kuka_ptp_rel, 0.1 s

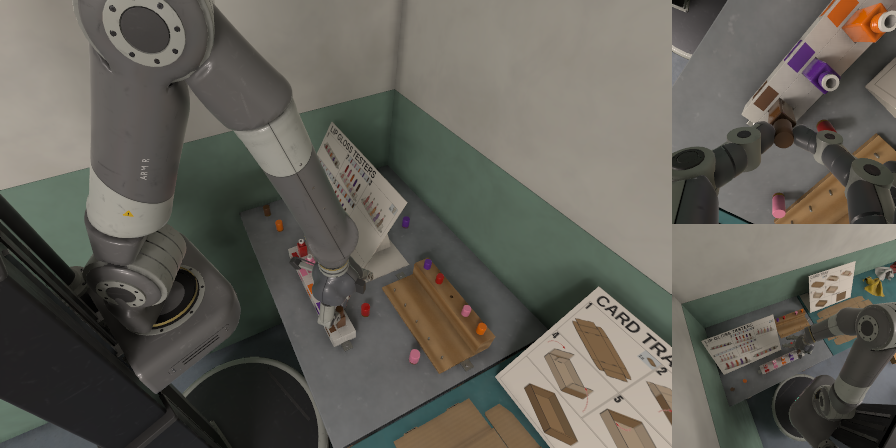R joints 46 19 14 144 -12 17 -49, 340 -164 105, 6 2 -100, 95 32 6, 13, tips 0 -20 175, 30 108 169, 0 17 178, -30 108 170. Torso joints 807. Base. Camera 47 -483 831, 47 51 -72, 71 -70 -3

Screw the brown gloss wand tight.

PTP_REL {A1 -4.93, A2 -0.45, A3 -4.38, A4 0.30, A5 3.36, A6 -0.47, A7 10.10}
GRIP(0.0)
SET_index({index_x 0.0, index_y -2.7, index_z 1.4})
SET_ring({ring_x 0.0, ring_y -2.7, ring_z 1.5})
